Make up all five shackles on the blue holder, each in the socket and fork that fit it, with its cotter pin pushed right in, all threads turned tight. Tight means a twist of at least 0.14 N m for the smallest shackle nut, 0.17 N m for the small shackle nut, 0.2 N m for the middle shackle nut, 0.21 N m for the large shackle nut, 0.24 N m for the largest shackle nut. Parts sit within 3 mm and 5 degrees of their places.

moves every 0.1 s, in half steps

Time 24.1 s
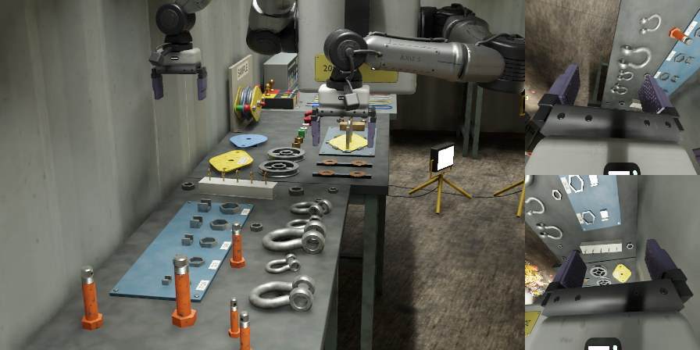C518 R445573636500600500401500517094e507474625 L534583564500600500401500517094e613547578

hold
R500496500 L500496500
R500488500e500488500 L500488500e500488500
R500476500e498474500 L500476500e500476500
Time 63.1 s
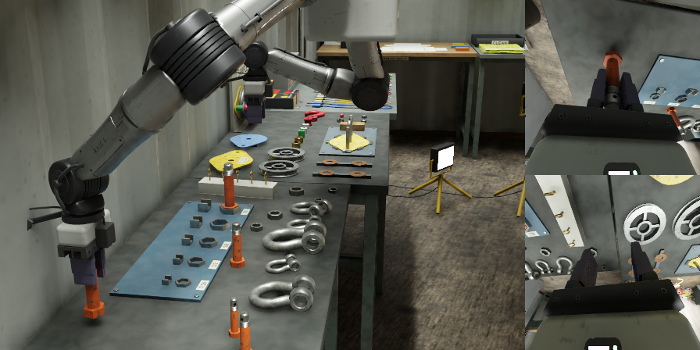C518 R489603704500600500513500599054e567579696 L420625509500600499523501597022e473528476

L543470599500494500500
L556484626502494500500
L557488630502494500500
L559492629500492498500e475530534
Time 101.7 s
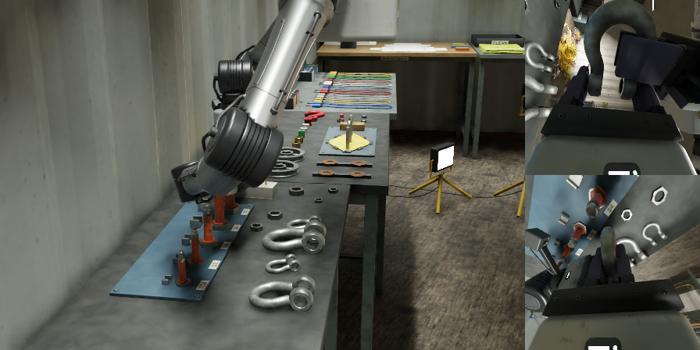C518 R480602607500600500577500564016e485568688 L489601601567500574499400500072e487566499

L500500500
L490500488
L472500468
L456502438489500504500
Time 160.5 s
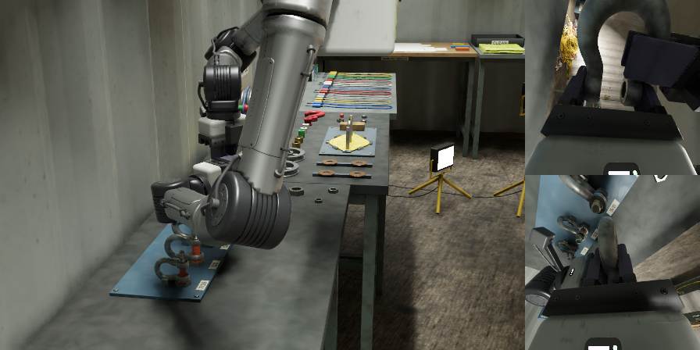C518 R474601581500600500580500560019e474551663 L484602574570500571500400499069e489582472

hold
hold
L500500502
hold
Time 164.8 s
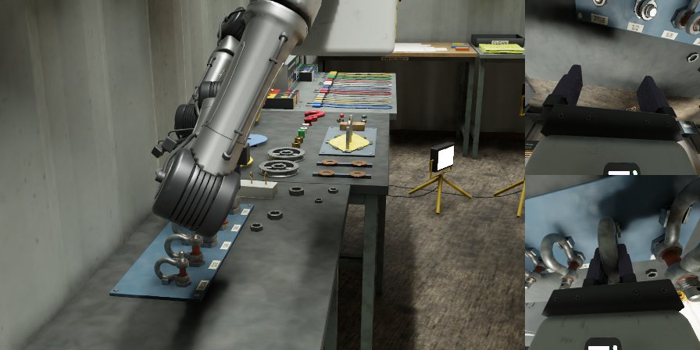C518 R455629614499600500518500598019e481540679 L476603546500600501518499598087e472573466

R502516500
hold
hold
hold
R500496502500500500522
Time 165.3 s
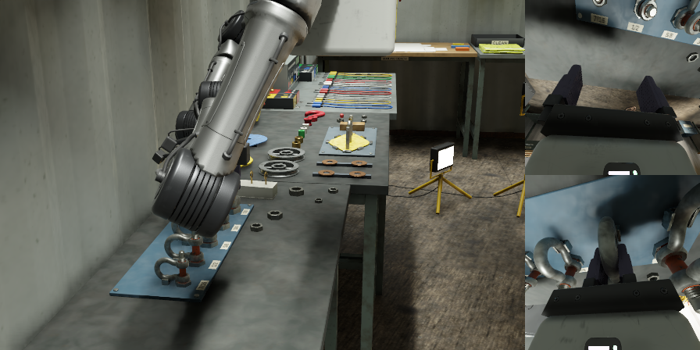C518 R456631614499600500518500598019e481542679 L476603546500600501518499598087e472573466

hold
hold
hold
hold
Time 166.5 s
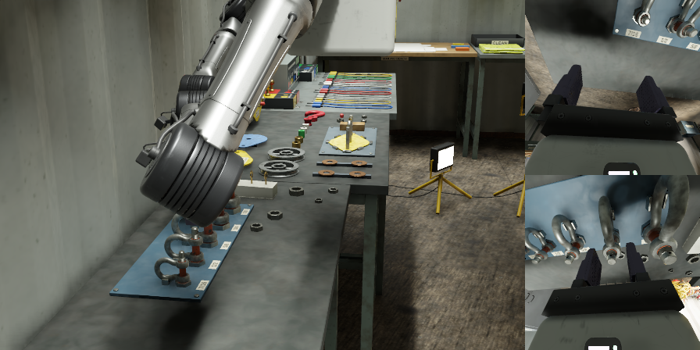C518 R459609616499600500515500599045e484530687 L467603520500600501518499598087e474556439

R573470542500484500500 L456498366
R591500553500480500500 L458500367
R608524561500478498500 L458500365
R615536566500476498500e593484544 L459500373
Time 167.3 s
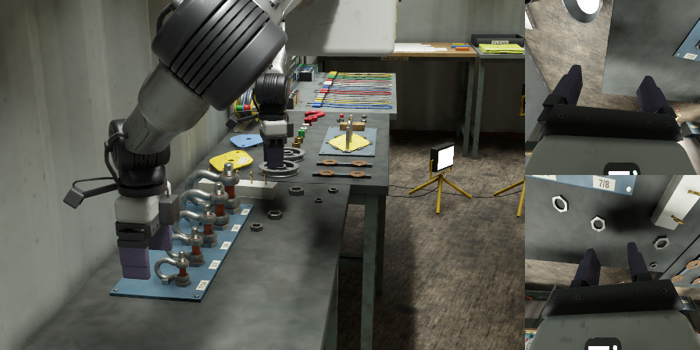C518 R500615640500600500485500599045e521521704 L452603474500600501518499598087e486515412

R619542569500476500500e595474513 L496500489
R609544565500478500500e574478507
R597548557500480500500
R566550538500486500500
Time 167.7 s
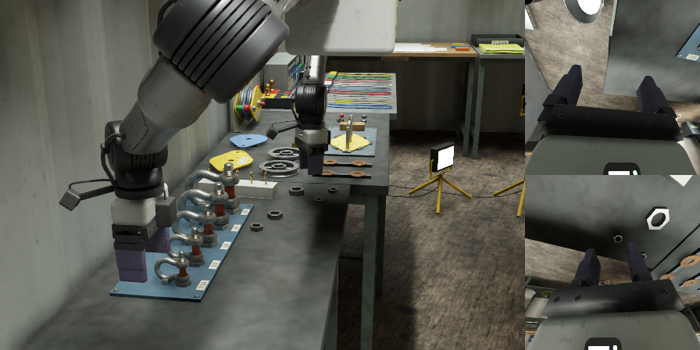C518 R524625653500600499468501595045e536517706 L451603472500600501518499598087e486514411

R531548519
R504536503502498500500
R498518500
R500504500500500500500 L500500500
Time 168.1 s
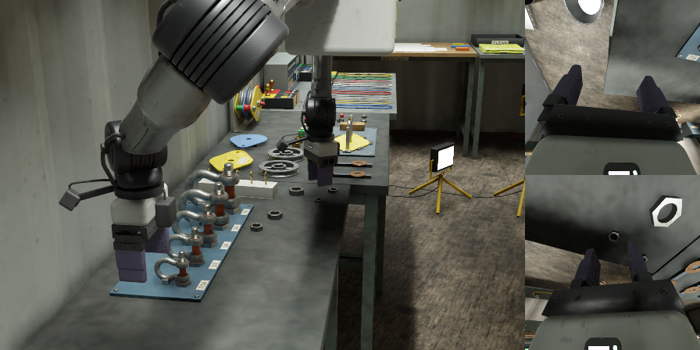C518 R530633657500600500463500593045e535521705 L451603472500600501518499598087e486514411

hold
hold
hold
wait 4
R500504500
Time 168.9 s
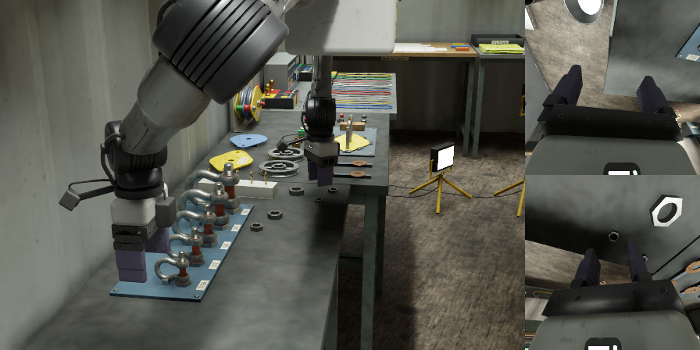C518 R530633657500600500464500593045e535521705 L451603472500600501518499598087e486514411

hold
hold
hold
R498522502
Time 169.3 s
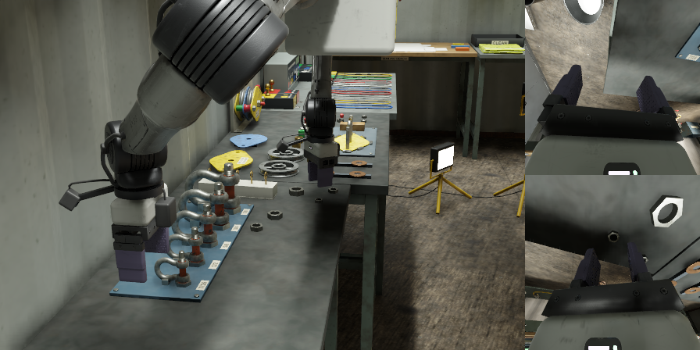C518 R530634657500600500464500593045e535522705 L451603472500600501518499598087e486514411

R497544504
R496550501
R498544502
R500534502e482528490
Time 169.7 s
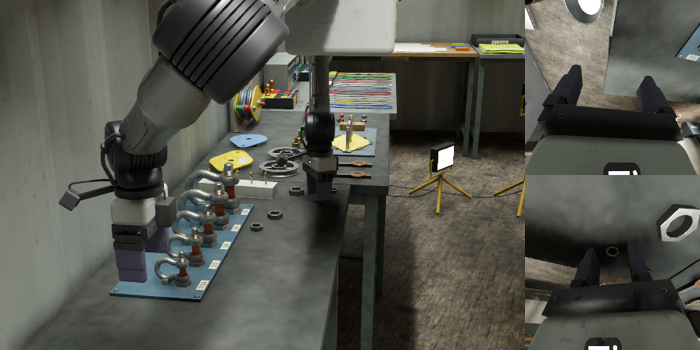C518 R529644658500600500464500593045e532529703 L451603472500600501518499598087e486514411

R500524500
R498512500 L500500500
R502504500
hold
R500500500500500500460
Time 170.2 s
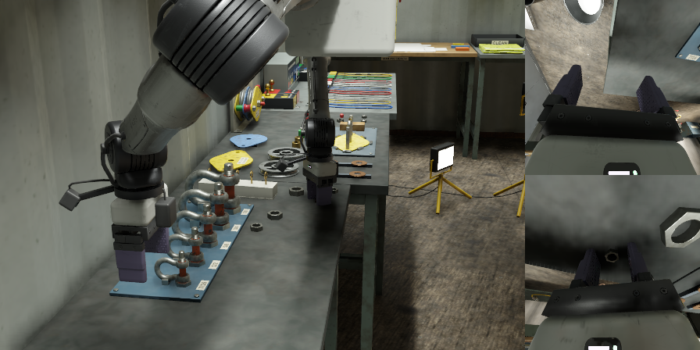C518 R529647658500600500464500593045e530531702 L451603472500600501518499598087e486514411

R500500500500500500460
R500500500500500500460
hold
R500500500500500500461
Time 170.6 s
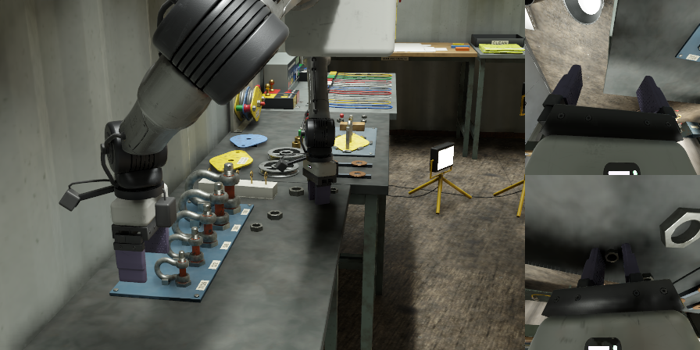C518 R529647658500600500464500593026e530532702 L451603472500600501518499598087e486514411

hold
hold
hold
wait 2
R489480482500498500500
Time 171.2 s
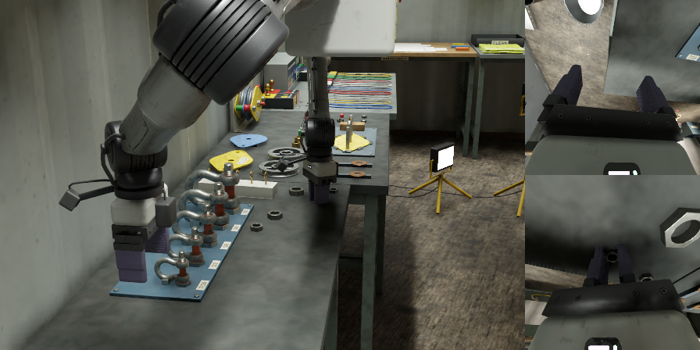C518 R529647658500600500464500593018e530532702 L451603472500600501518499598087e486514411

R475464460500496500500
R453462429500496500500
R435468401500494500500
R426470383500492500500e427550467
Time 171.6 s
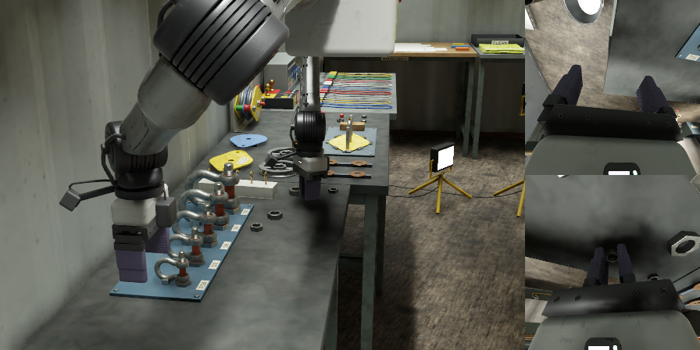C518 R520639644500600500461500592018e525534700 L451603472500600501518499598087e486514411

R426472385500492500500e417554458
R427472387500492500500e414554450
R428472385500492500500e414554442
R428470385500494500500e412550433
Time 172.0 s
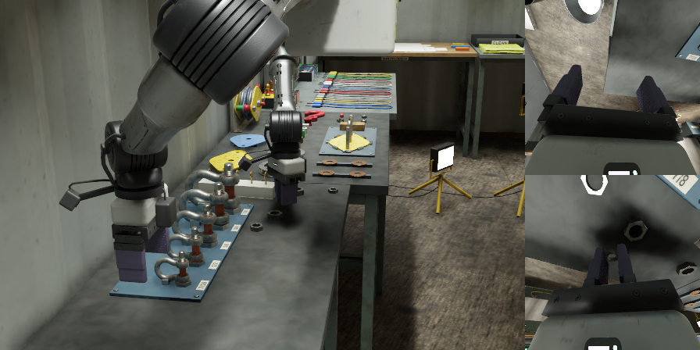C518 R505633620500600500455500589018e507545690 L451603472500600501518499598087e486514411

R426472385500494500500e411546425
R428472385500492500500e413542417
R428472385500492500500e414534411
R427472387500492500500e415526405
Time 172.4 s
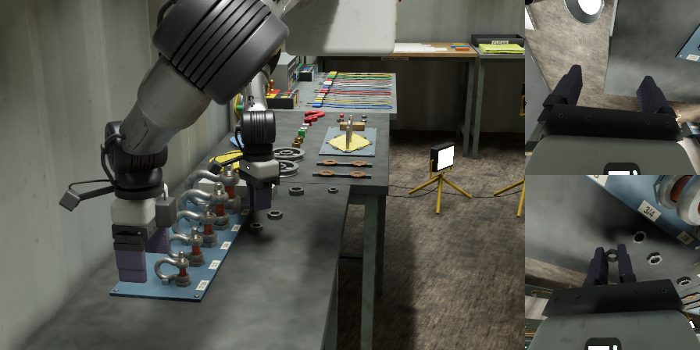C518 R489627595500600500450500587018e488554672 L451603472500600501518499598087e486514411

R427470387500494500500e420518402
R428470385498494500500e427512397
R428470385498492502500e434504395
R427472387500492502500e440498394
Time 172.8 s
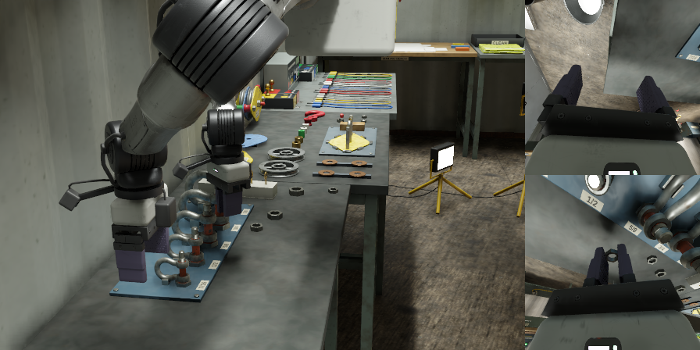C518 R476622574500600500447500585018e472557651 L451603472500600501518499598087e486514411

R427472387500492500500e445494391
R429474388500492500500e453490390
R432480394500494500500e462488396
R447508418500496500500
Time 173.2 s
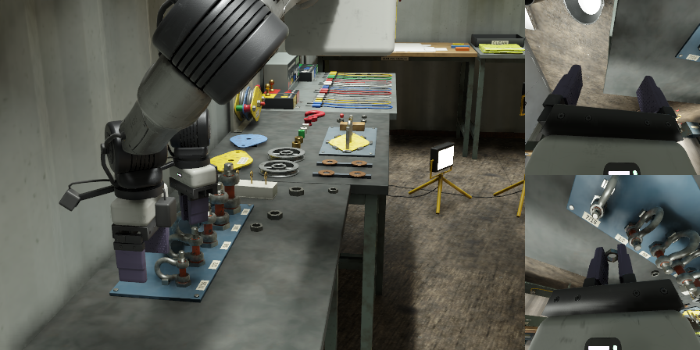C518 R459616547500600500442500581018e462555628 L451603472500600501518499598087e486514411

R466538446498496502500
R486552477498498502500
R497548495
R500530502
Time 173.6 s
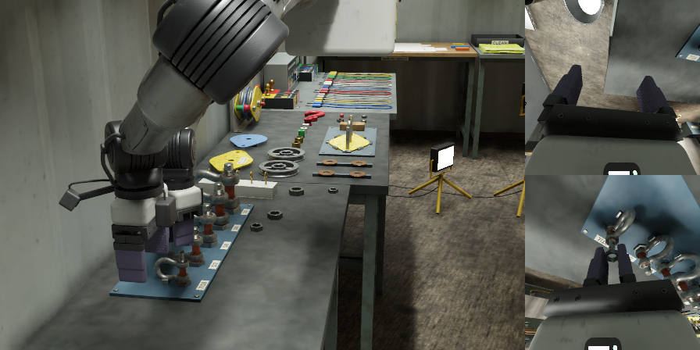C518 R454624540500600500440500580018e463558619 L451603472500600501518499598087e486514411

hold
hold
R502500502
hold
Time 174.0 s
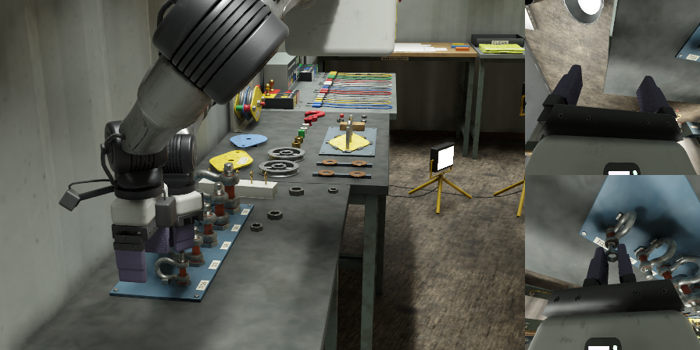C518 R454626540500600499440500580018e463558619 L451603472500600501518499598087e486514411

hold
hold
R504506503
R505512503
R505516503
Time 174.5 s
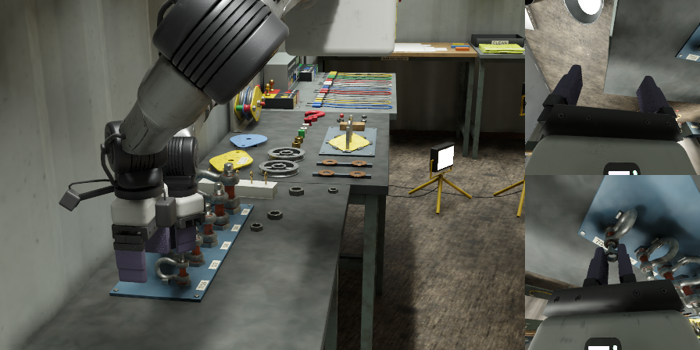C518 R455627541500600499440500580018e464559619 L451603472500600501518499598087e486514411

R502518500
R500520500
R500518498500506500500
R500510500500536500500
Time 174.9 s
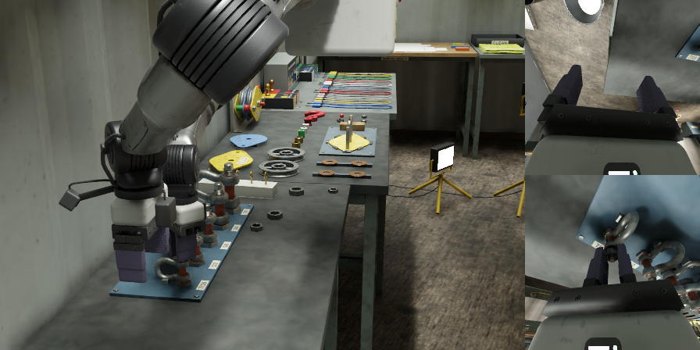C518 R455631540500600499444500583018e466561618 L451603472500600501518499598087e486514411

R502502500500570500500e522522500
R502502500500598500500
R502502500500610498500
R502502500500604498500e540534496
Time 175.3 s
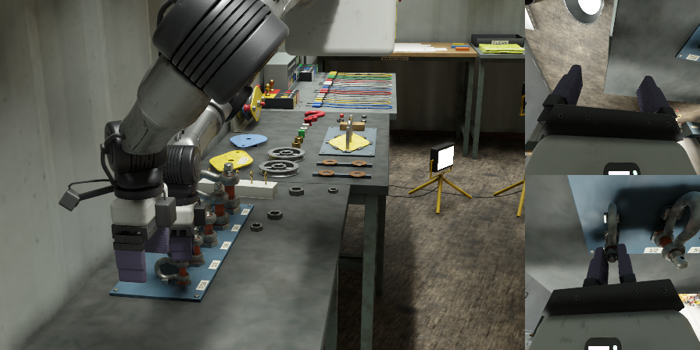C518 R455631540500600499511501599018e473567619 L451603472500600501518499598087e486514411

R500502500502582500500
R500502502502548500500
hold
R502502502500504500500
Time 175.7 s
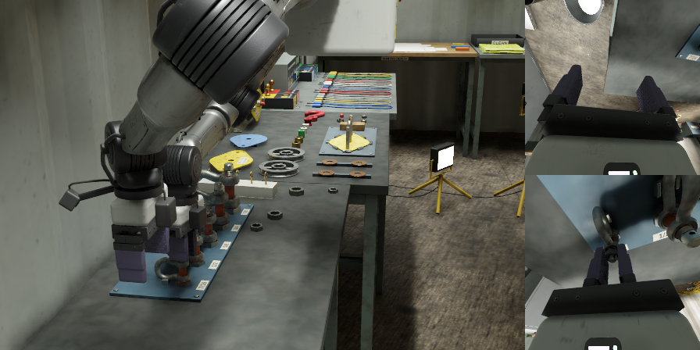C518 R455631540500600499539501592018e477570618 L451603472500600501518499598087e486514411

hold
hold
R502502502502500498515
hold
hold
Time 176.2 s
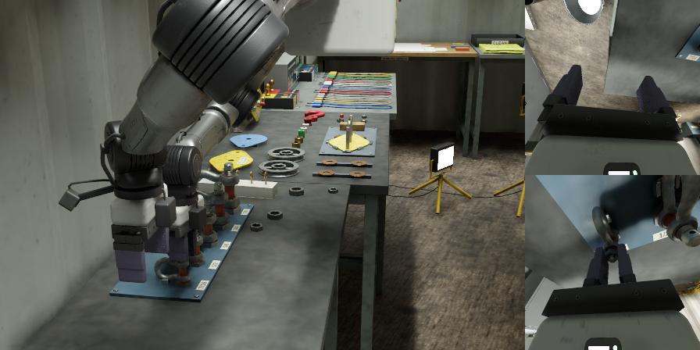C518 R455631540500600500540500592018e477571618 L451603472500600501518499598087e486514411

R501502504500498500500
hold
R500500500
R498494498
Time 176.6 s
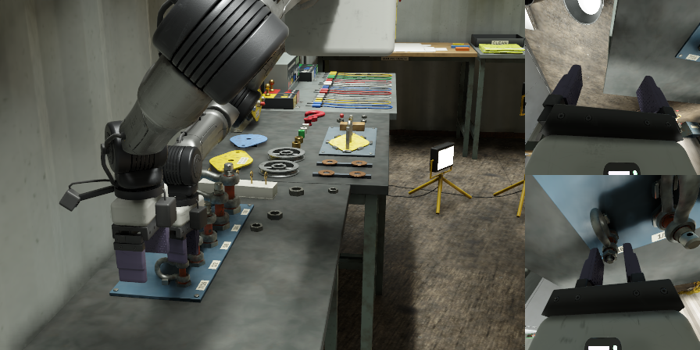C518 R455631540500600500540500592033e477571618 L451603472500600501518499598087e486514411

R500472500
R502446502
R506422511500496500500
R513412527500488500526e476478540
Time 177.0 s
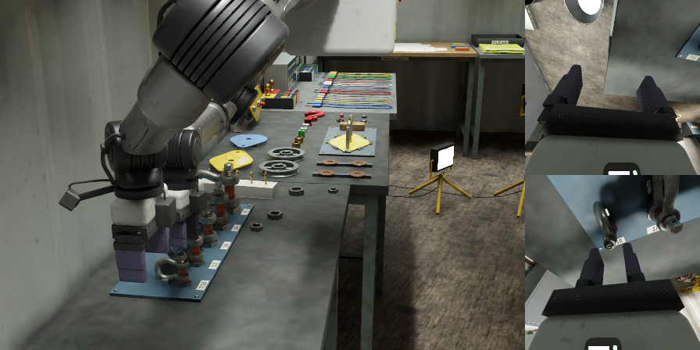C518 R456621541500600499538501592033e475569621 L451603472500600501518499598087e486514411

R526432552500478500500e481476561
R535466577502468500500
R551502600502458498500
R558524616500450498500
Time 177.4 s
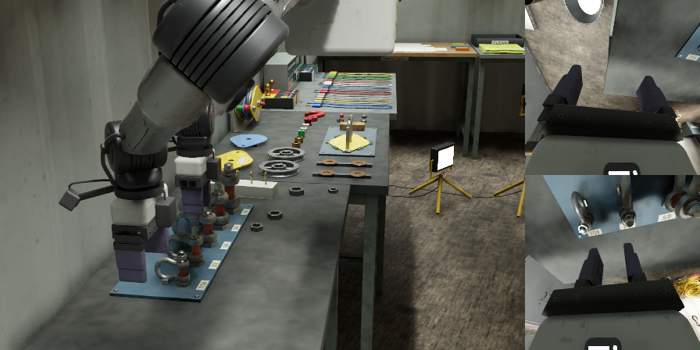C518 R461612553499600500521500598035e474565637 L451603472500600501518499598087e486514411

R562536625500446498500e532474623
R562538627500446500500e534464621
R562536625500448500500e542458615
R564536625500446500500e549454608
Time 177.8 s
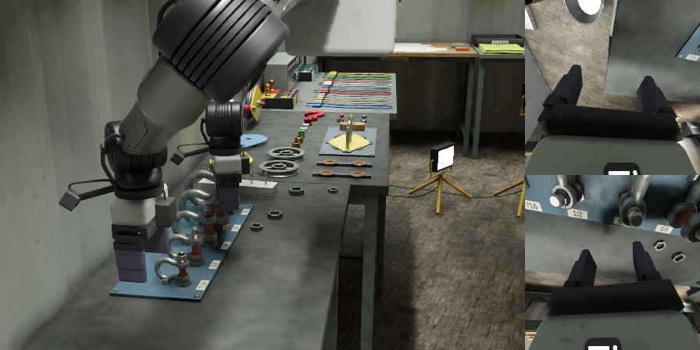C518 R476620583500600500478500598059e482558663 L451603472500600501518499598087e486514411

R562536625500446498500e553450601
R560536625500448498500e556448593
R563536623500448500500e558444585
R561536623500448500500
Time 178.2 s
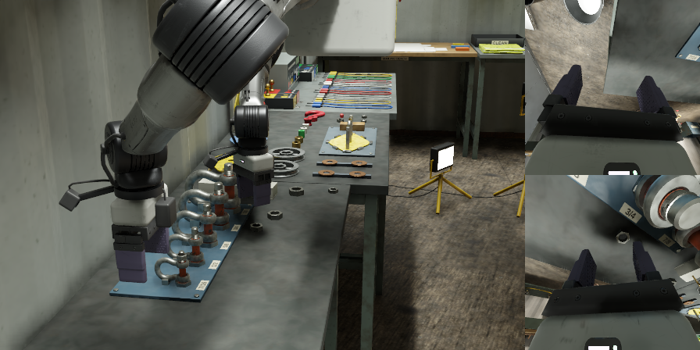C518 R490628609500600499442500582059e494547683 L451603472500600501518499598087e486514411

R555532611500452500500
R546526593502460500500
R532518564502472500500
R519512539500484500500
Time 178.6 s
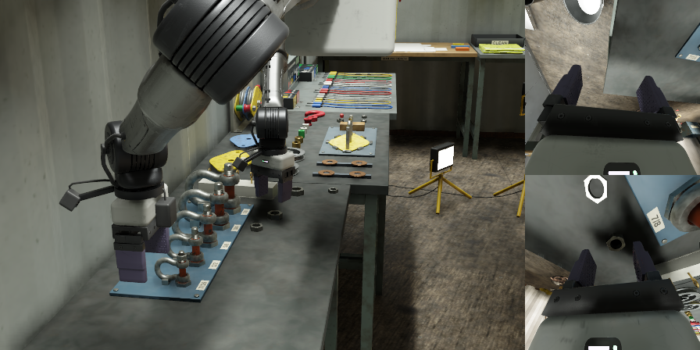C518 R500633629500600500421500561059e505538694 L451603472500600501518499598087e486514411

R507506518500492500500
R503502507
hold
hold
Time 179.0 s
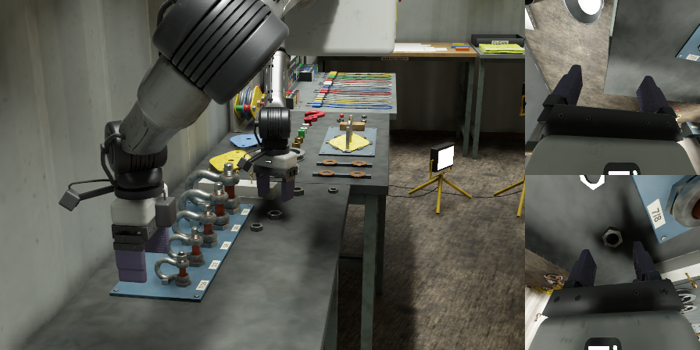C518 R501634631500600500419500558059e506537695 L451603472500600501518499598087e486514411

hold
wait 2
R498522498500490500500
R496544497500482500500
R497550495500484500500
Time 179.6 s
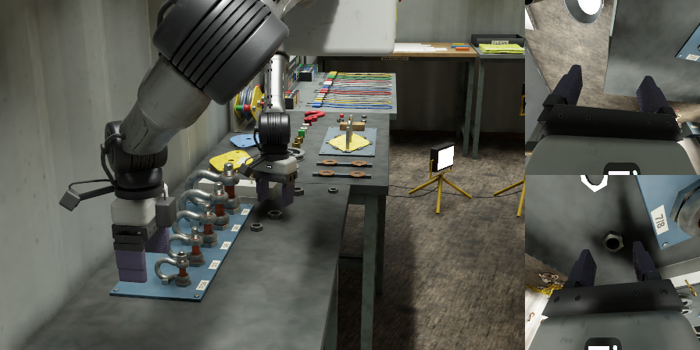C518 R500637631500600500416500555059e504539693 L451603472500600501518499598087e486514411

R498544498500492500500
R500534500500496500500
R500524500
R500512500
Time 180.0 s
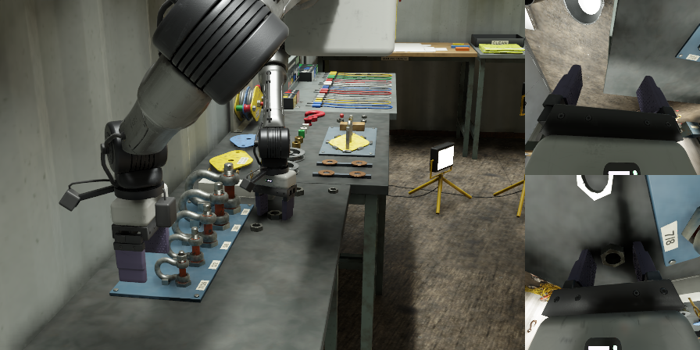C518 R500646630500600500413500549059e503544690 L451603472500600501518499598087e486514411

hold
hold
R500500500500500500460
R500500500500500500460
R500500500500500500460
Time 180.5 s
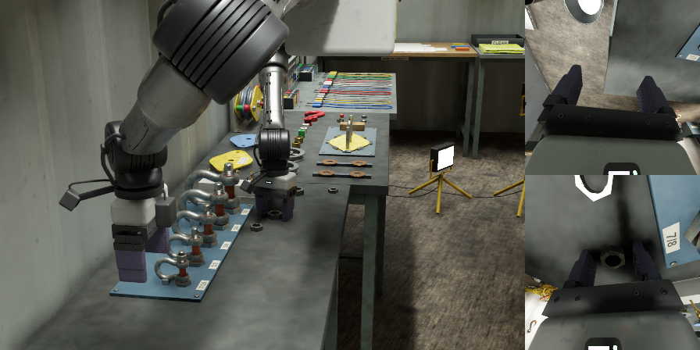C518 R500647630500600500413500549056e503544689 L451603472500600501518499598087e486514411

hold
R500500500500500500460
R500500500500500500460
R500500500500500500466
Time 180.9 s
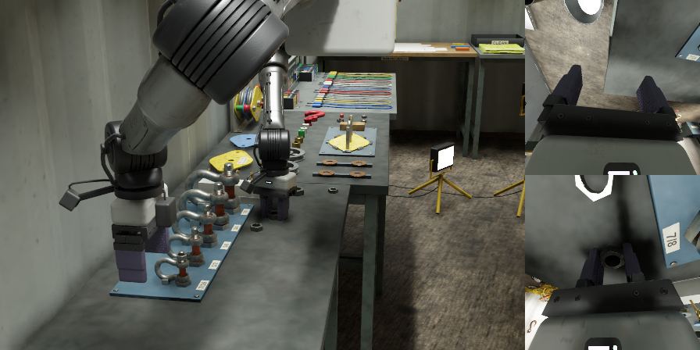C518 R500647630500600500413500549033e503544689 L451603472500600501518499598087e486514411

hold
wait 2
R500468500 L501504516500486500460
R498436500500496500500e525470528 L503512537500470500460
R492416500500480500500e518460530 L504524572500446500460
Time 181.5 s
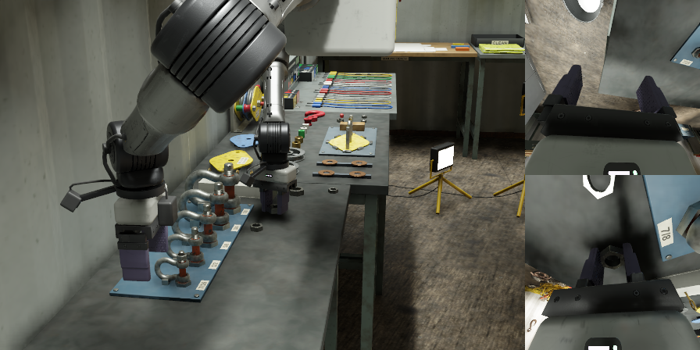C518 R500640630500600500413500548032e505541692 L451604476500600501508499600087e485518413

R487418493500458498500e500458522 L504530599498424500500e470602545
R474434487500432500500e482468511 L504534619500408500460e469622563
R469454481500410500500e472480498 L505538626500402500464e478630579
R466470479500396500500e465488493 L509540626500398500500e489634592
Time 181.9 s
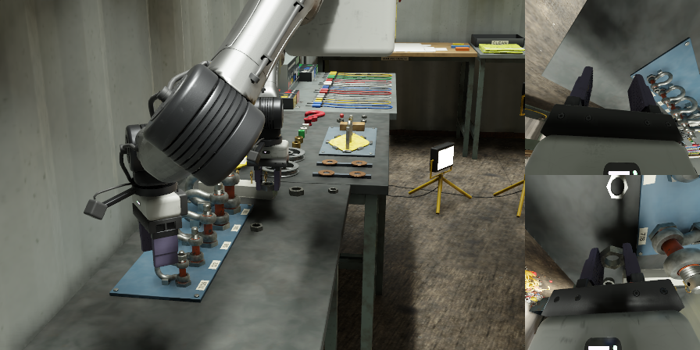C518 R495626628500600500400500504032e502534695 L452611499500600500448500585053e480542425

R464474478500390500500e464490488 L507538626500398500500
R462476478500388500500e466492489 L505538626500400500500
R462476478500388500500e460488488 L506538622500404500500
R461476480500388500500e456486485 L506532609500414500500
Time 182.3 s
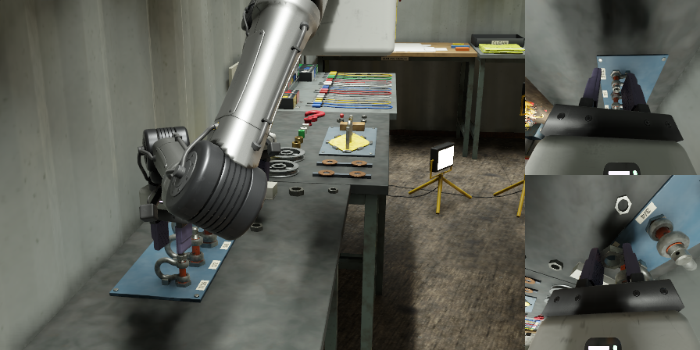C518 R487621623500600500428500431032e494532692 L454619525500600500404500529035e481568449

R462474478500388500500e456484485 L506526589500428502500e538574602
R462476476500388500500e458484483 L502518560500450502500e549556579
R462476476500388500500e460484484 L503512537500470500500e546538556
R462476478500388500500e463482482 L501504516e527518528
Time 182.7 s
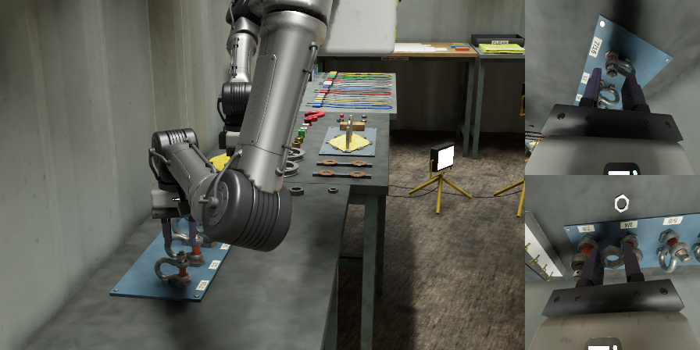C518 R479616619500600500501500400032e485529689 L455624540500600500401500490035e490580466

R462474478500388500500e457476481 L499502504500496500500
R462476478498390500500e459476479
R462478478500392500500e456474477
R469492483500406500500
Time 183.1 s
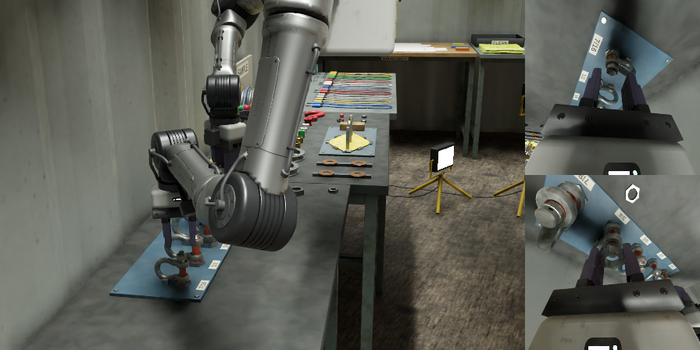C518 R471611614500600500573500432032e476523685 L454624540500600500401500488035e491581467

R477510485500426500500
R486524491500458500500
R495530497500482500500
R500522500
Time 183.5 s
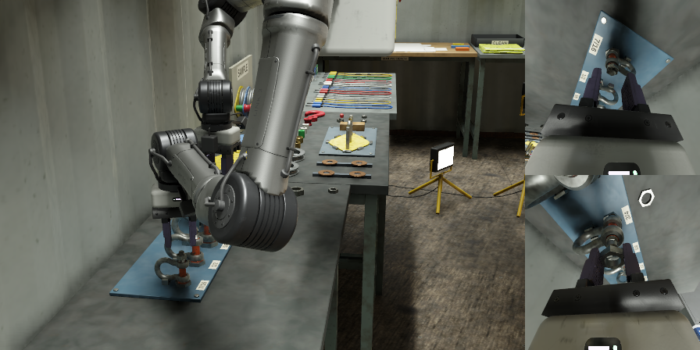C518 R468615612500600500592500462032e470522679 L454624540500600500401500488035e491581467

R500508500
hold
hold
hold
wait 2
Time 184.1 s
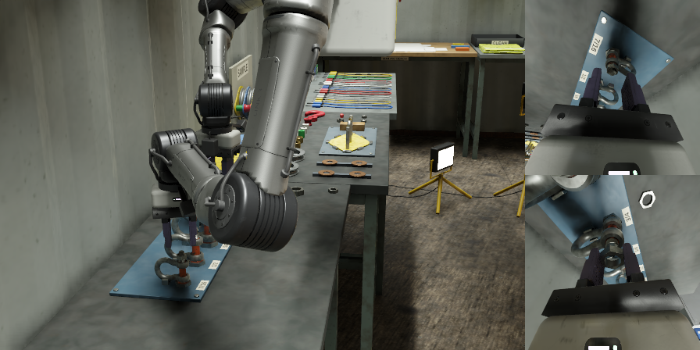C518 R468616612500600500593500462032e470523679 L454624540500600500401500488035e491581467

R498506500 L500514500e517506508
R498514500 L500530502500498500500e531512517
R500520500 L502534502e533514519
R500520500 L500528500e524510513
